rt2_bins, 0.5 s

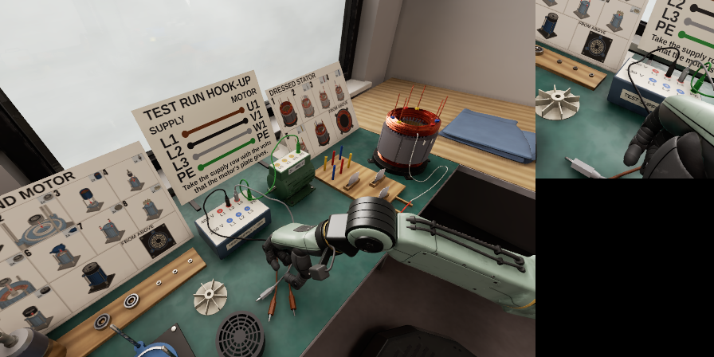R 482 249 833, -1 29 -96, 100 0 -1, 8, tips 23 37 129, 23 76 131, 8 52 89, -14 48 79. Camera 272 431 1362, 60 -47 -65, -66 -75 -7

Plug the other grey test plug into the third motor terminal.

0 130 156 108 118 150 127 237 128 128 128 128 128 128 128 128 128 128 128 128
